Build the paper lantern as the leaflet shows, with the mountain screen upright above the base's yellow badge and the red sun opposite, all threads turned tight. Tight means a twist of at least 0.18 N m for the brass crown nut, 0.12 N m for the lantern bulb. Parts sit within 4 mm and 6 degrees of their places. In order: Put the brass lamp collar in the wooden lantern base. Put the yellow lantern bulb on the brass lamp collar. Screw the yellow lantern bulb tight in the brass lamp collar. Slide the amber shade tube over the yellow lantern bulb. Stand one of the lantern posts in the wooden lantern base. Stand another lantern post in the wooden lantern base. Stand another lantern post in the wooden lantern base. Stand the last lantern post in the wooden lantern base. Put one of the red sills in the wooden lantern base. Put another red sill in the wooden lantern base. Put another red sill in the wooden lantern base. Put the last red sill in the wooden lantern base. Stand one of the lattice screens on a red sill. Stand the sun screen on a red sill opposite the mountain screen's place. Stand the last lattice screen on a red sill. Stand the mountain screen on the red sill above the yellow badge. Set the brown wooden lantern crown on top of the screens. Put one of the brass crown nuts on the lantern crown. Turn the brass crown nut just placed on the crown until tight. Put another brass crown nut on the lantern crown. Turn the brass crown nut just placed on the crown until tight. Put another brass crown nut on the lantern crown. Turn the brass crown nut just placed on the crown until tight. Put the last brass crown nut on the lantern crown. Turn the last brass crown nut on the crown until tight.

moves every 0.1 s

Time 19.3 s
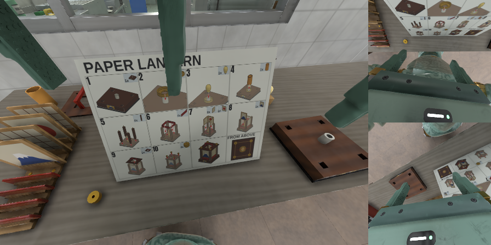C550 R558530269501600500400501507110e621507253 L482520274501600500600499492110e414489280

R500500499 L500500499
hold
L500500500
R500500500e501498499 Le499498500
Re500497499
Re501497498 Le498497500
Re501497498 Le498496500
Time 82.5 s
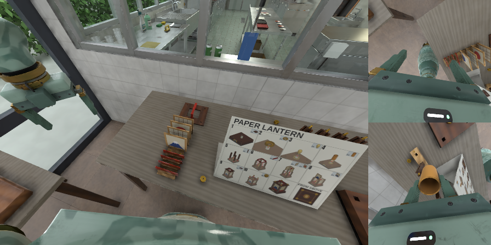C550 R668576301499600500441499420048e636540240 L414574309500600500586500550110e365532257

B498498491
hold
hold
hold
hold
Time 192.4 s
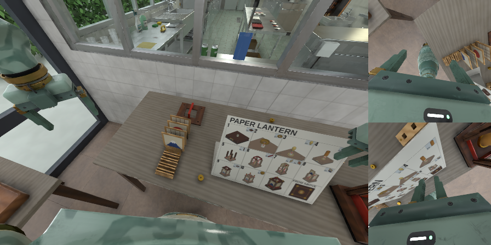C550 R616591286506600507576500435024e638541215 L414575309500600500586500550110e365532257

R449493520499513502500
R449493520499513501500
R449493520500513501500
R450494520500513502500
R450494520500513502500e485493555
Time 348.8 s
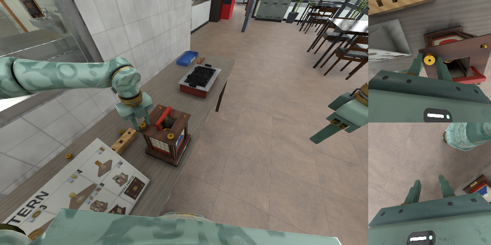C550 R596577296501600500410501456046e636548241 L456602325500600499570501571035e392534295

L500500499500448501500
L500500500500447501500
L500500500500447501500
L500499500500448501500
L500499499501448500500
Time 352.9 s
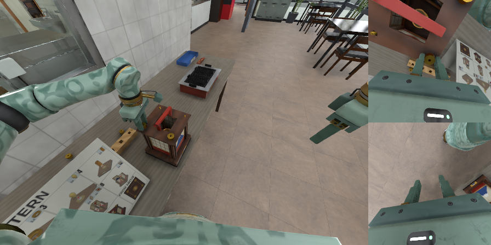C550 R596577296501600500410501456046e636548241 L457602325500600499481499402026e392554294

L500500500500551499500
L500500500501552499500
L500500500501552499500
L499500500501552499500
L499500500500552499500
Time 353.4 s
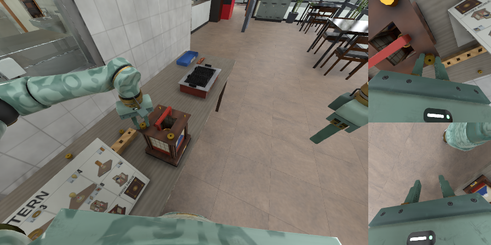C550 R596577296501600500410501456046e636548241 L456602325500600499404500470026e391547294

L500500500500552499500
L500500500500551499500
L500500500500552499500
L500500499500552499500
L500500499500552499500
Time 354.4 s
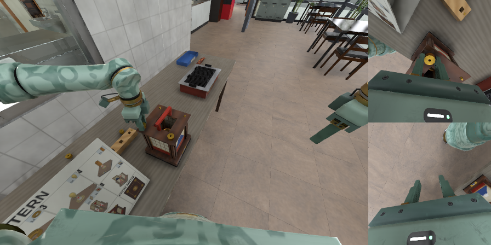C550 R596577296501600500410501456046e636548241 L456603325500600500510500600026e392537295

L500500500499552500500
L500500499500552500500
L499500499500552499500
L499500500500551499500
L500500500500551499500
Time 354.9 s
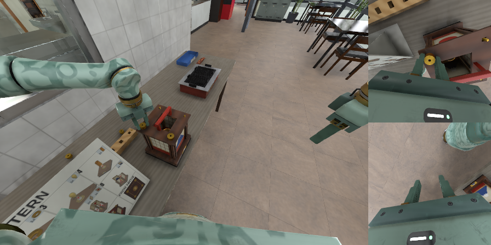C550 R596577296501600500410501456046e636548241 L456603325500600499584500555026e392533295

L500500500500552500500
L500500500500552499500
L500500500500552499500
L500500500500548499500
L500500500500530500500
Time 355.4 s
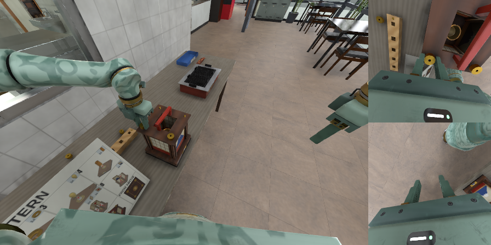C550 R596577296501600500410501456046e636548241 L456603325500600499592500461026e394529295

L500500500500511500500
hold
hold
L500500499500478500510
L500500499500456500509
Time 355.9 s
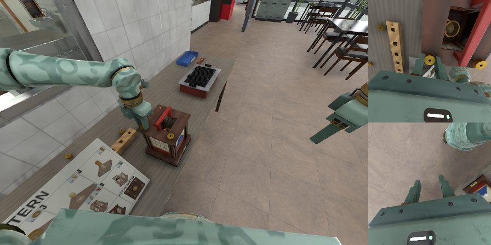C550 R596577296501600500410501456046e636548241 L456603325500600499586500449026e394529295

L500500500500448500500
L500499500500448501500
L499499499500448501500
L500499500501448501500
L500500500500448501500
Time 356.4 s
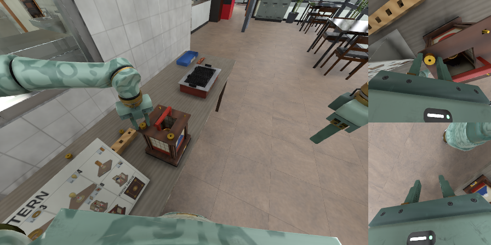C550 R596577296501600500410501456046e636548241 L456603325500600499586501551035e393533295

L500500500500448500500
L500500499500449500500
L500499499500449501500
L500499499500448501500
L500500500501448501500
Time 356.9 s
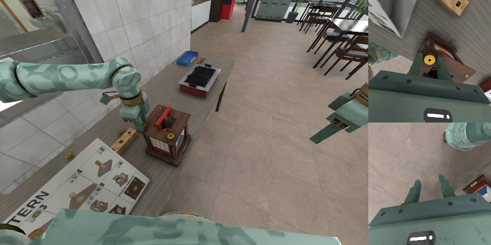C550 R596577296501600500410501456046e636548241 L456602325500600498505502600035e392537295

L500500500501448501500
L500499499500448500500
L500500499500448500500
L500500500500448501500
L500499500500449501500
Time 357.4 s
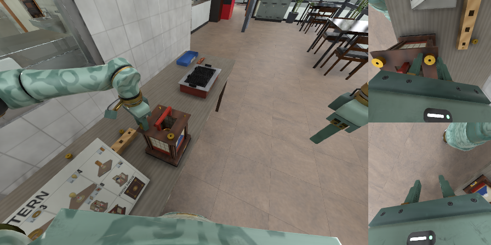C550 R596577296501600500410501456046e636548241 L456602325500600499425501566035e391542295

L500500500500448501500
L500500499500448501500
L500500499500449501500
L500500499500448501500
L500500500500448501500
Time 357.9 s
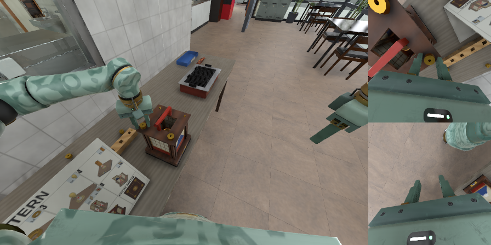C550 R596577296501600500410501456046e636548241 L456602325500600499406500465035e392548294

L500500500500448501500
L500500499500448501500
L500499499500449501500
L500499500500448501500
L500500500500448501500
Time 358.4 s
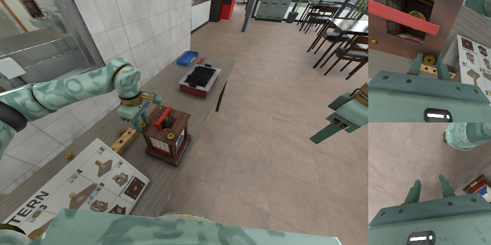C550 R596577296501600500410501456046e636548241 L456602325500600499477499403035e392554294

L500500499500448501500
L500500499500448500500
L500500500500448500500e504517498
L500500500500449501500
L501500500500453501500
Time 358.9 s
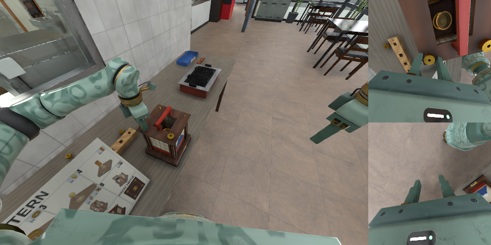C550 R596576296501600500410501456046e636548241 L456602325500600499569499427035e394562293

L500499500500470501500
hold
L500500499500499500500
hold
L500500499500500500482
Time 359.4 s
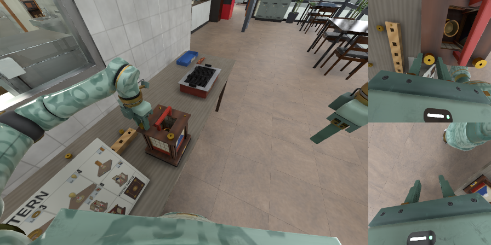C550 R596576296501600500410501456046e636548241 L456602325500600499586499448035e395564292

hold
L499499499500504500500
L499499500500522500500
L499500500500540499500
L499500500500548499500
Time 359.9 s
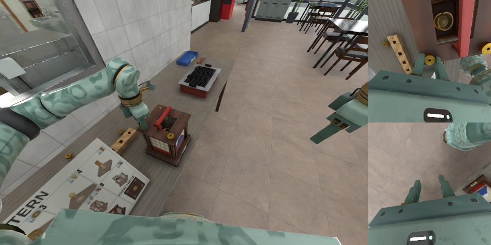C550 R596576296501600500410501456046e636548241 L456602325500600499558499418026e394561293

L499500499500550499500
L500500499500550499500
L500500499500550499500
L500500500500550499500
L500500500500550499500
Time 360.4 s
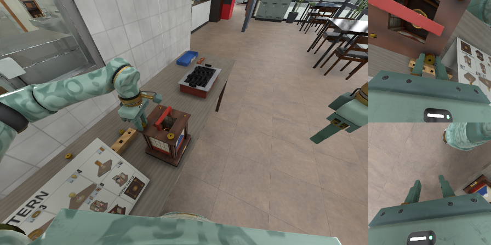C550 R596577296501600500410501456046e636548241 L456602325500600499467499406026e392554293

L499500500500551499500
L499500499500550499500
L500500499501550499500
L500500500501550499500
L500500500500550499500
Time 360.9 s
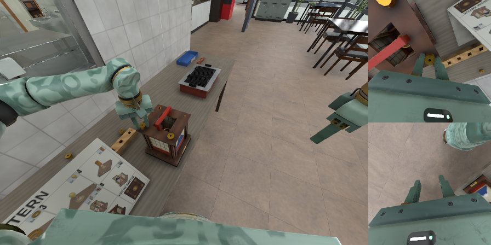C550 R596576296501600500410501456046e636548241 L456603325500600499407500463026e391548294

L500500500500550499500
L499500500500550499500
L499500500500550499500
L500500500501551499500
L500500500501550499500
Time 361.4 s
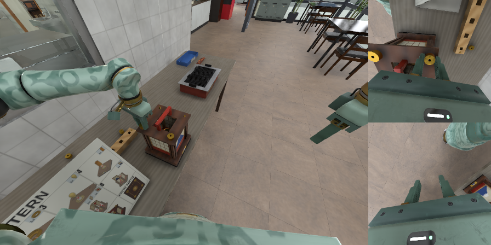C550 R596576296501600500410501456046e636548241 L456603325500600499416500555026e391543294

L500500499500550499500
L500500499499551499500
L500500500499550499500
L499500500499550499500
L499500499500550499500
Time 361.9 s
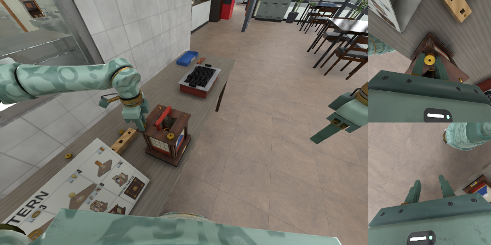C550 R596577296501600500410501456046e636548241 L456603325500600499506501600026e392538295

L499500499500546499500
L499500500499528500500
L500500500499510500500
L500500499500502500500
hold
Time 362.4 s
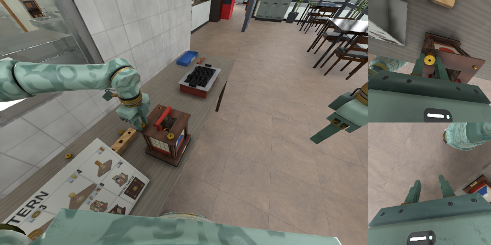C550 R596576296501600500410501456046e636548241 L456603325500600499540500591026e392536295

hold
L500499500499482500510
L500499500499464501509
L499499500500458501500
L500499499501458501500
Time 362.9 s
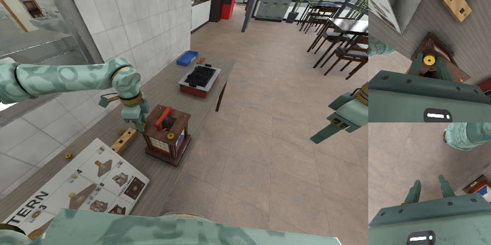C550 R596576296501600500410501456046e636548241 L456603325500600499491501600035e392538295

L500499499500458500500
L500500500500458500500
L500500500500458501500
L500500499500461501500
L500500500500476500500
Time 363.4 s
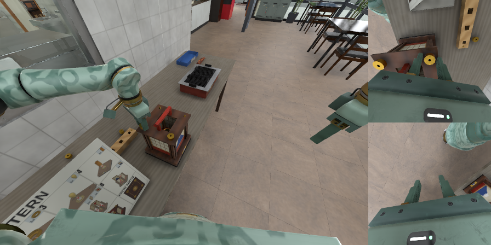C550 R596576296501600500410501456046e636548241 L456602325500600499429501570035e391542294

L500500500500492500500
hold
L500499499
L500499499500500500482
hold
L500500501
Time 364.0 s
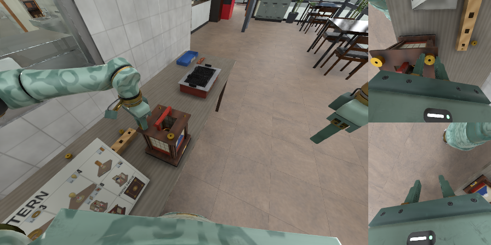C550 R596576296501600500410501456046e636548241 L456602325500600499424501564025e391542294

hold
L500500500501504500500
L499500500501522500500
L499500500500541499500
L500500500500550499500
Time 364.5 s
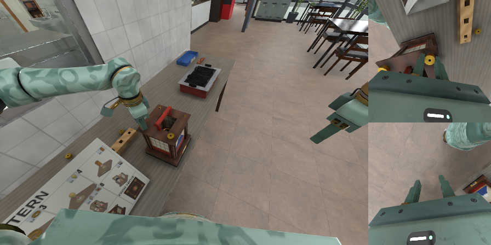C550 R596577296501600500410501456046e636548241 L456602325500600499448501586024e391540295

L500500500500552499500
L500500500500552499500
L500501500500552499500
L500501500500552499500
L499501500500551499500
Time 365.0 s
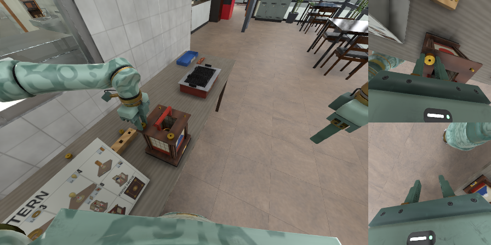C550 R596576296501600500410501456046e636548241 L456603325500600499542501591024e392536295

L499501500500552499500
L499501500500550500500
L500500500500484500500
hold
hold
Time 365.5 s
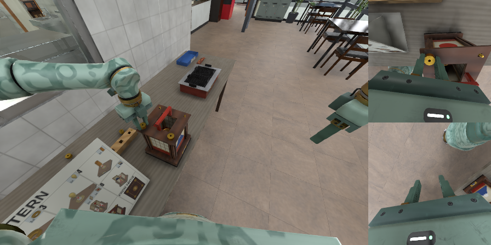C550 R596576296501600500410501456046e636548241 L456603325501600499563500578025e392535295

hold
hold
L500499500500523500500
L500499500500546500500
L500499499500555500500
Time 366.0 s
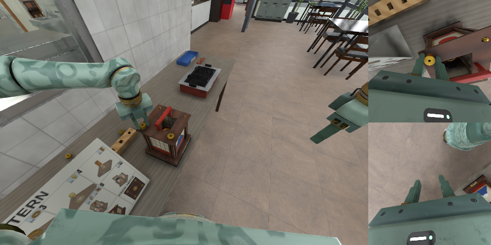C550 R596576296501600500410501456046e636548241 L456603325500600499590500544027e392533295

L500499499500552499500
L500500499500533499500
L499500500500513500500
hold
hold
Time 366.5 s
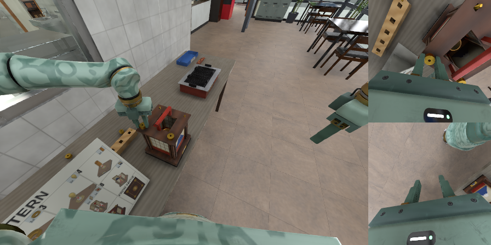C550 R596577296501600500410501456046e636548241 L456603325501600499600499505025e393531295

L499500500500499500521
hold
hold
L500499499
L500497499
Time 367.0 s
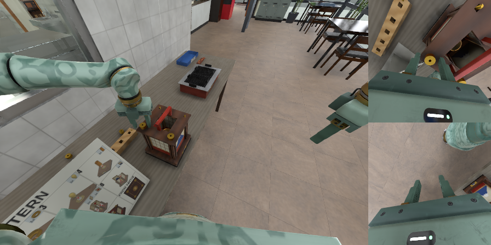C550 R596576296501600500410501456046e636548241 L456602325501600499600499505046e393531295

L499488499500499500500
L495480499500498500500
L486480498500495500500
L476486497500491500500
L464497497500486501500
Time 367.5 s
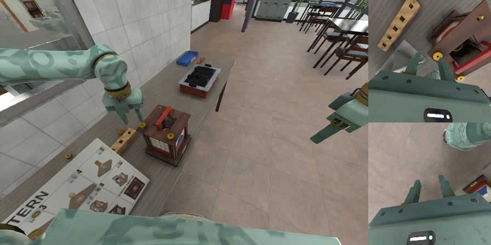C550 R596577296501600500410501456046e636548241 L448595324501600499599499516046e387528290

L456507497500483501500
L454514496500483500500
L454519496500483500500
L453521496500482501500
L453520496500482501500
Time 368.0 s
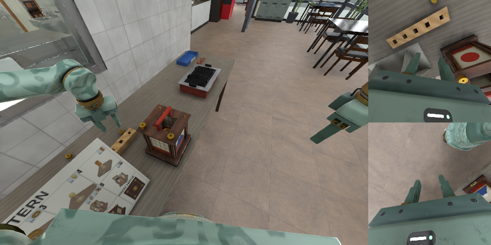C550 R596576296501600500410501456046e636548241 L423604322500600499588500548046e373534274

L453520496500482500500
L454520496500482500500
L454521496500482501500
L455521496501483501500
L454520497501483501500
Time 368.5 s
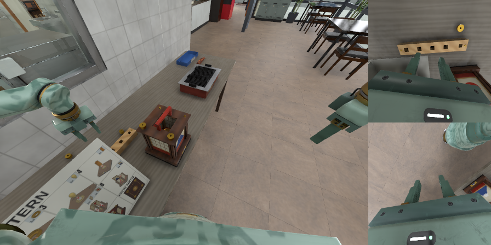C550 R596576296501600500410501456046e636548241 L397615320500600500567500574046e366540259

L454520497500483500500
L454520496500482500500
L454520496500482501500
L454520496500482501500
L454520496500482500500
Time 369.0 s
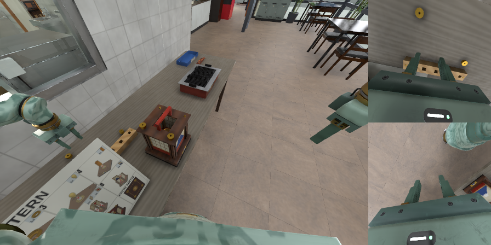C550 R596576296501600500410501456046e636548241 L372627317500600499538501593046e364543252

L454520497501483500500
L455521497501483501500
L461522497500485501500
L468524498500488501500e504504514
L481523499501493501500e504505515
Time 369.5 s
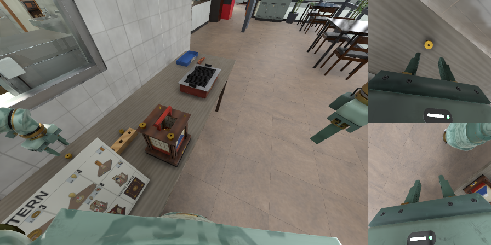C550 R596576296501600500410501456046e636548241 L350639315500600499512501599046e365545256

L492520501501497501500e505504512
L498515499500499500500e504504509
L500509500e502505505
L500505500e501503502
hold
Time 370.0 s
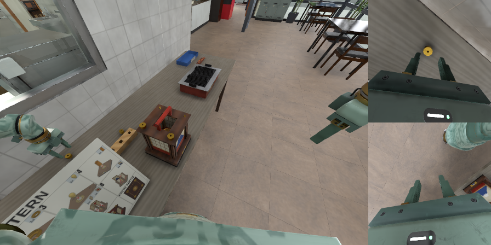C550 R596576296501600500410501456046e636548241 L349645315500600500510500599046e366548260

L501500500
hold
hold
hold
L497508497
L495516494
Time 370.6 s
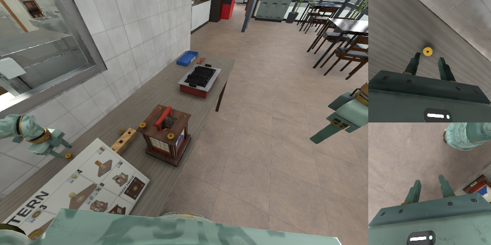C550 R596577296501600500410501456046e636548241 L349647315500600500510500599046e367548261

L496518496
L498516498
L500511499
L500506500
L500503500
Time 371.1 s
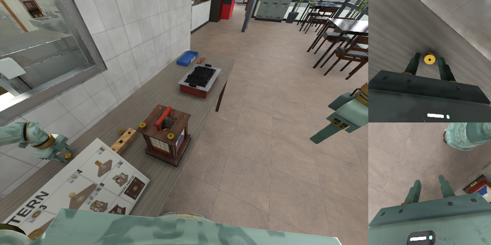C550 R596577296501600500410501456046e636548241 L348654314500600500510500599046e368552263

L500502500
hold
hold
hold
L500500499500500500472
hold
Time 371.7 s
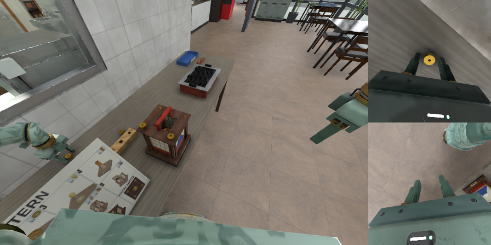C550 R596577296501600500410501456046e636548241 L348655314500600500510500599044e369552264

hold
L500499500
L501493500
L501482500500499500500
L507473500500497500500
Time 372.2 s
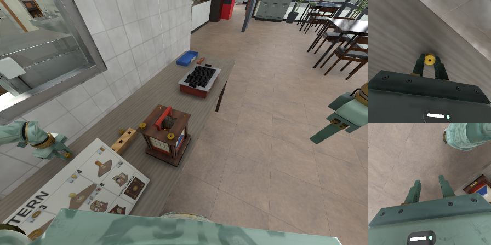C550 R596577296501600500410501456046e636548241 L348652314500600500510500600024e368550262

L517470502500494500500
L529471504500491500500
L539474506499487500500
L545475507499485500500
L547475507500485500500
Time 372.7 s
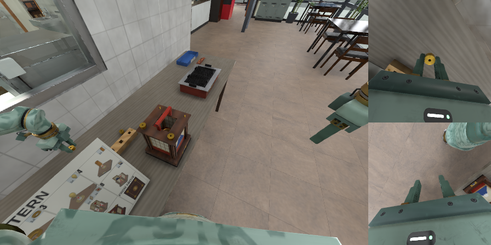C550 R596577296501600500410501456046e636548241 L365637317499600500490500600024e365544255

L547476507500484500500
L547476507499484499500
L547476508499484499500
L547476508500484500500e505492516
L547476507500485500500
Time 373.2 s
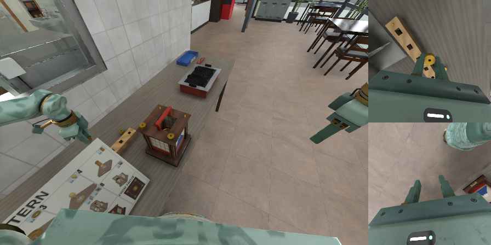C550 R596576296501600500410501456046e636548241 L391623322499600500461500592024e366541260

L547476507500485500500
L547476507500484499500
L547476507500484499500
L547476508499484500500
L546476508499484500500
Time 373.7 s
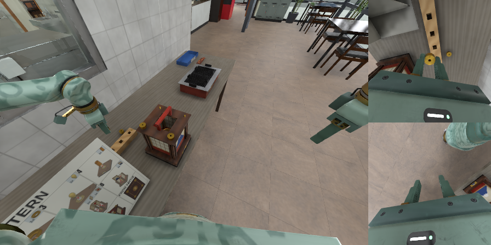C550 R596576296501600500410501456046e636548241 L414611326499600500438500578024e372537273

L546476507500485500500
L547476507500485500500
L547476507500484500500e525487528
L547476508500484500500
L548477508501484500500
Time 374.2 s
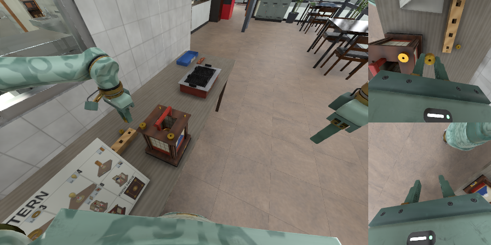C550 R596576296501600500410501456046e636548241 L443597331499600499416500554024e386531289

L548480507500484500500
L549481507500484499500
L549482508501484499500
L549484508501483500500
L551487508500483500500
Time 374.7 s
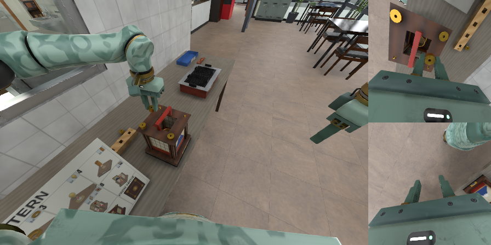C550 R596576296501600500410501456046e636548241 L470587336499600500403500525024e406527302

L552492508500483500500
L552497508500483500500
L547502508501484499500
L539508507501487499500
L527514504501491499500
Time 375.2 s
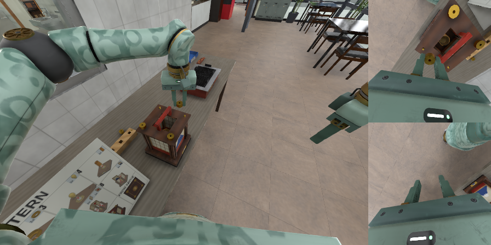C550 R596577296501600500410501456046e636548241 L496587340500600499400500495024e431529310

L513518503501495500500
L504517501
L500512500
L499506500
L499503500
